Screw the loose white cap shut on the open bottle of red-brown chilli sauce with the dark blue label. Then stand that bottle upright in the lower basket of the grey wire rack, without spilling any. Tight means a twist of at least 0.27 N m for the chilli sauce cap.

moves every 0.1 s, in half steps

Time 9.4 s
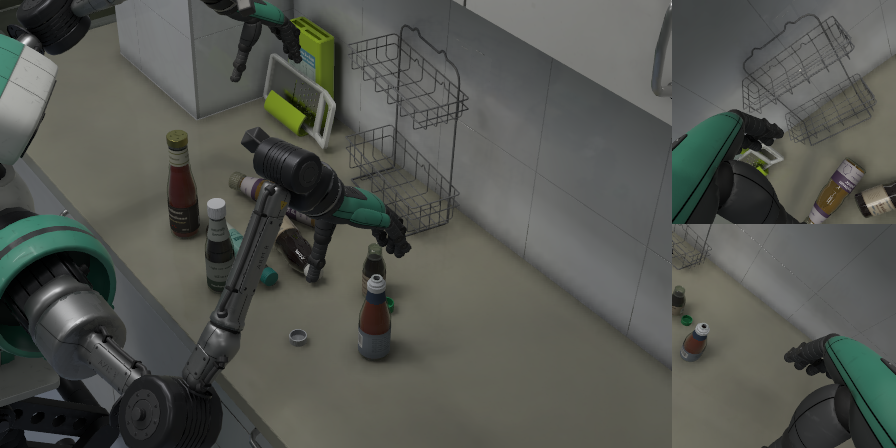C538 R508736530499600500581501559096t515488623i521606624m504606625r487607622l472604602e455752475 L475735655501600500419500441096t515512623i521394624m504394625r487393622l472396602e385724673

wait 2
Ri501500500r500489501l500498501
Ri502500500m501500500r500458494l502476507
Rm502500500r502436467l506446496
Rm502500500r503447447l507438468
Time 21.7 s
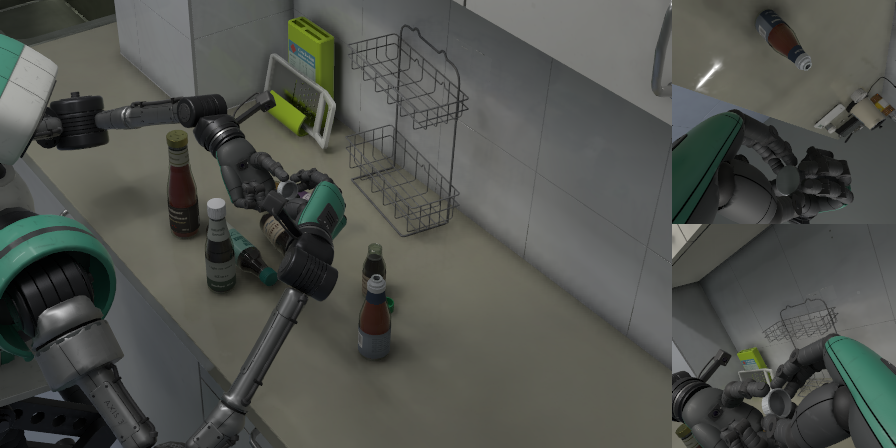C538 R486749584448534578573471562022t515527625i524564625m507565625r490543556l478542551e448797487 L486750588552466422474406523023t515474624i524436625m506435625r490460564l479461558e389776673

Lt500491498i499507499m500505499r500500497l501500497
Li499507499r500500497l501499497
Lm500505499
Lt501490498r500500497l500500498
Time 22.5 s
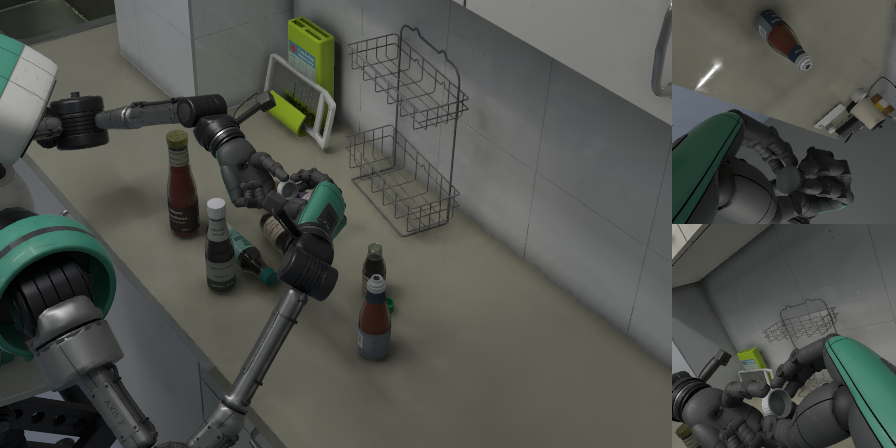C538 R486749584448534578573471562024t515526625i524565625m506565625r490543556l478542551e448797487 L486750588552466422474406523022t515474624i524437626m506436625r490460558l479460552e389776673

Rt500498500i500502500m500502500 Lt501489497r499499499l500499499
Rt500498500i500503500m500502500 Lt501488497l500499499
R501498497t500495500i500506500m500506500r500499501l500499501 Lr500499499
R510492481t500490500i500511500m500511500r500500503
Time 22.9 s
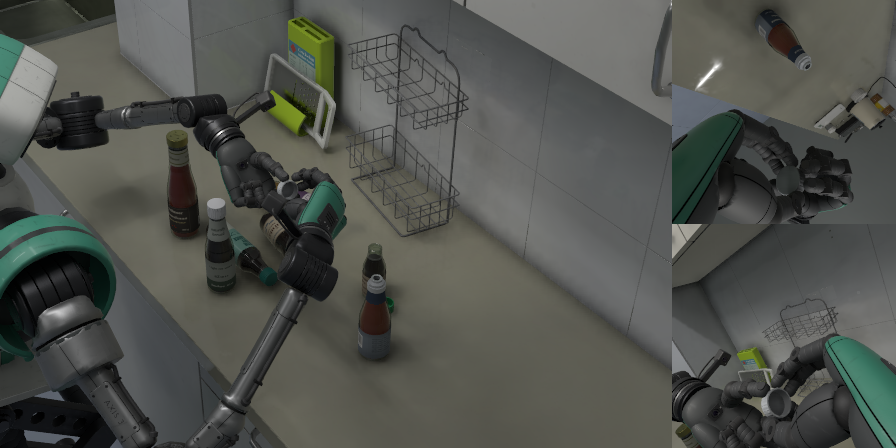C538 R486749584448534578573471562030t515524625i524569625m506568625r490543556l478542551e448797487 L486750588552466422474406523022t515473624i524437626m506436625r490459557l478459551e389776673

R526486464498502501500t500486500i500514500m500515500r500499504l501498505 Lr500498499
R545494447495506503500t500484500i499517500m500517500r500497504l501499503 Lt501487497i499508498m500506498
R556512444490510503500t500487500i499513500m500514500r500498506l501499506
R562540450485518506500m500508500
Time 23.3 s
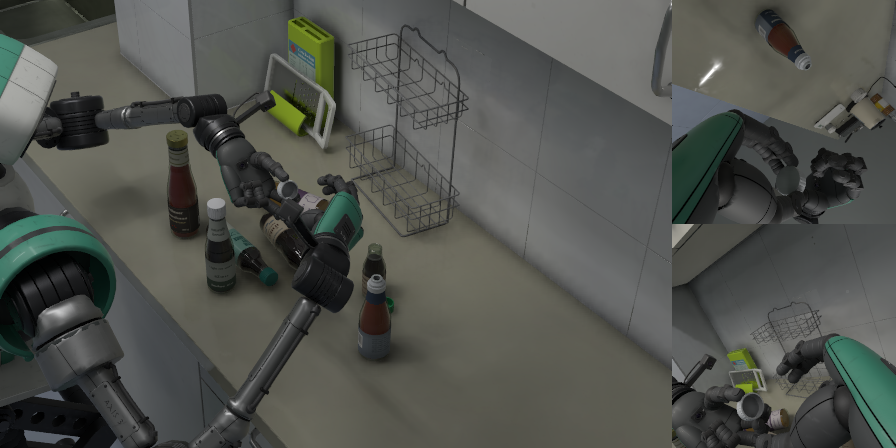C538 R494749575450536579576474560065t515507625i524587626m506587626r490540561l479540555e449795486 L486750588552466422474406523022t515473624i524437626m507436625r490457556l478459551e389776673

R565564459480524508500i500503500r500500504l500499504 L500500500501500502500
R566576466478526509500l500500502 L497498511510500506500
R565578468477526508500r500500502l500500501 L496494522519502510500
R564578471477526508500 L494492532528502515500
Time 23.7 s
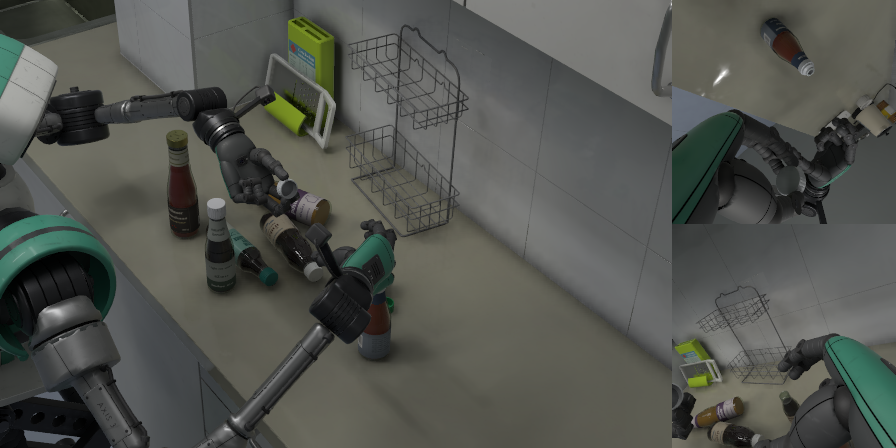C538 R508763568461545581586487549072t515503625i524590626m507590626r490540565l479539559e446795483 L485750590553473420477404517022t515473624i524437626m507436625r490457556l478459551e389773674

R562578472475526509500 L494492537533502516500e506436512
R559576474478526509500 L493492538536502517500e507430510
R551572480481524507500 L494490539535502520500
R535568493487516505500e493494490 L493492538535504520500
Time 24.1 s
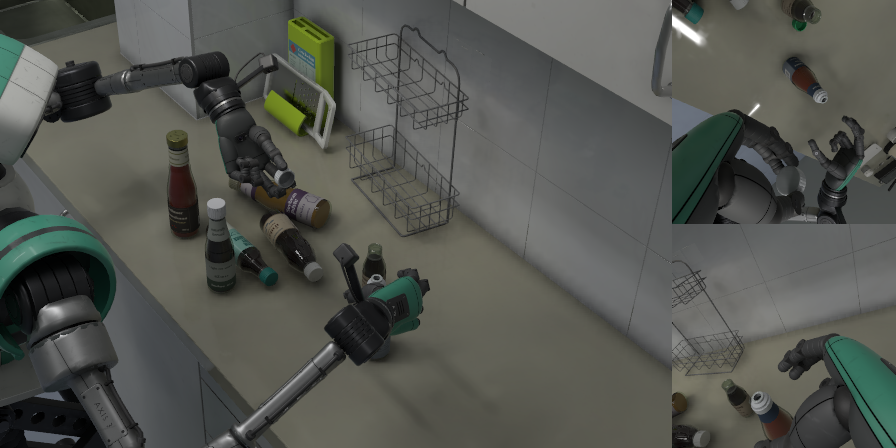C538 R519778563471554579593498536072t515503625i524590626m507590626r490540566l479539559e444793480 L484749597554496416488401497022t515473624i524437626m507436625r490457556l478459551e390760676

R520564503490510503500 L493492538535504520500
R505556513 L493492535534502518500
R497544515 L494490532532502517500
R497524511 L495492530528502515500
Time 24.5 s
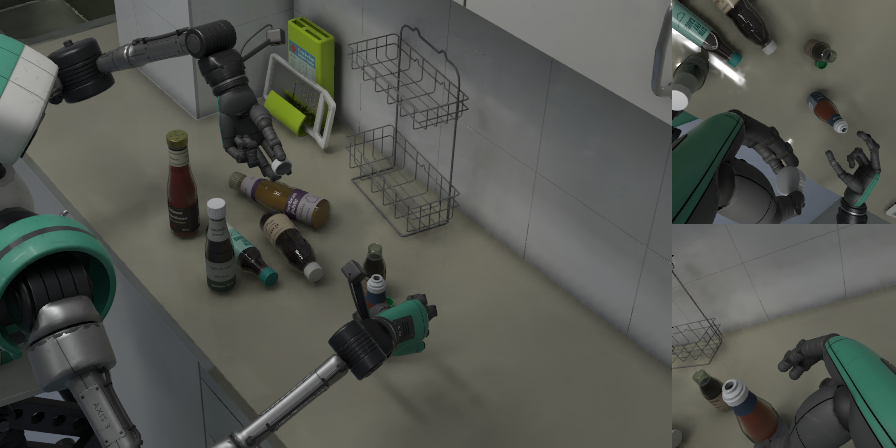C538 R522791564474558578595502530072t515503625i524590626m507590626r490540566l479539559e443794480 L482748605550526417502404472022t515473624i524437626m507436625r490457556l478459551e393749674

R497510504 L497494524525502514500
L497496520522500511500t503487497
L497496515518500509500
L497498508
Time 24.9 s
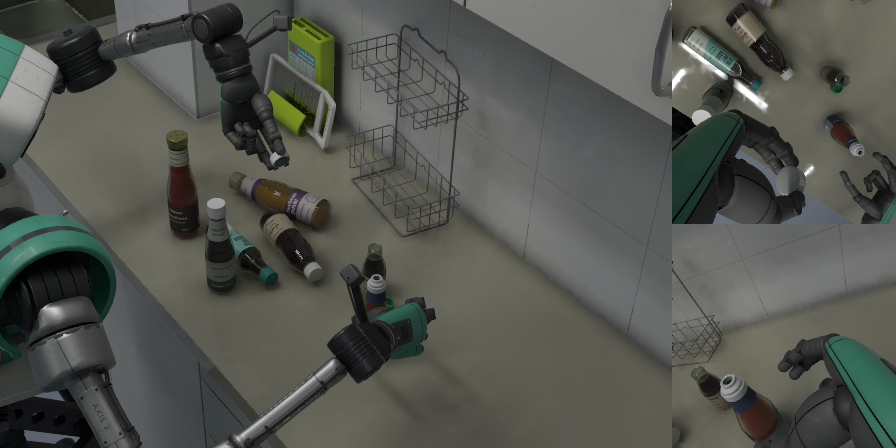C538 R522792565475558578595501530072t515503625i524590626m507590626r490540566l479539559e442794480 L481748609547542422510410457022t516474624i524437626m507436625r490457556l478459551e395742671

hold
hold
R494514519t500503500i500496500m500495500
R488530538499502498500
